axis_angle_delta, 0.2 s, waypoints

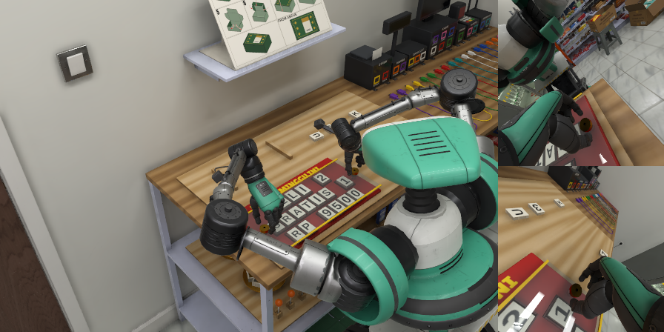R 453 -241 902, 0 1 -100, 9 -100 -1, 23, tips 15 21 125, 15 73 125, 6 44 74, -10 41 66, -21 39 59. L 453 139 901, 0 2 -100, 100 -2 0, 23, tips 15 -20 124, 15 -73 125, 7 -44 74, -10 -40 66, -21 -40 57. Base. Camera -317 776 1898, 62 -48 -62, -64 -77 -5

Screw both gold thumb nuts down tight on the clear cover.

right position: 0.0 0.0 0.5; rotation: 0.01 -0.02 1.00 26.0; gripper: 2.2; thumb: 0.0 0.0 0.0; index: 0.0 0.0 0.0; middle: 0.0 0.0 0.0; ring: 0.0 -0.1 0.0; little: 0.1 0.0 0.0
left position: -0.1 -0.1 0.4; rotation: -0.02 -0.01 1.00 26.5; gripper: 2.3; thumb: 0.0 0.0 0.0; index: 0.1 0.1 0.0; middle: 0.0 0.0 0.0; ring: 0.0 0.0 0.0; little: 0.0 0.0 0.1
base: 0.0 0.0 0.0
